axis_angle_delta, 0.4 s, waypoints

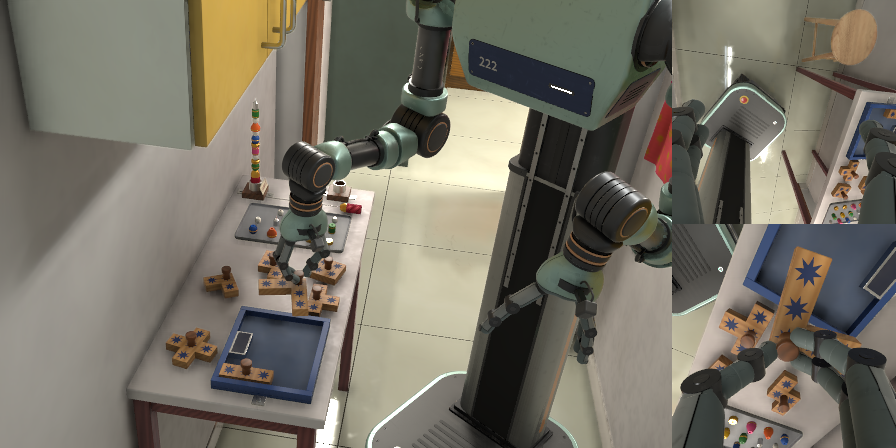R 359 -260 117, -1 -5 -100, 93 -37 1, 9, tips 0 -13 144, 12 14 146, -12 13 146. L 343 216 257, 15 -17 -97, 64 -73 22, 126, tips 0 75 145, 12 -74 147, -12 -74 147. Base. Camera 1161 544 961, -63 -56 -54, -70 72 6

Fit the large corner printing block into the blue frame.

right position: 0.9 5.3 -2.4; rotation: -0.01 -0.01 -1.00 14.0; gripper: 0.0; thumb: 0.0 1.4 -0.7; index: 0.0 -1.1 -0.4; middle: 0.0 -1.2 -0.5
left position: 0.0 0.0 0.0
base: 0.0 0.0 0.0
